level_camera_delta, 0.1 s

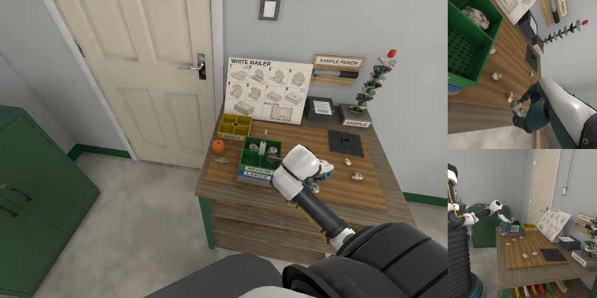R 309 601 358, 30 92 -25, 59 2 81, 17, tips 16 22 124, 16 64 125, 7 45 63, -10 43 56, -22 42 51. Base. Head -24 49. Camera 694, 0 76 66, 100 0 0

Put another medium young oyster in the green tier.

R482486504500500500485t500510498i501490497m500500500r500500500l501499501 B500500500
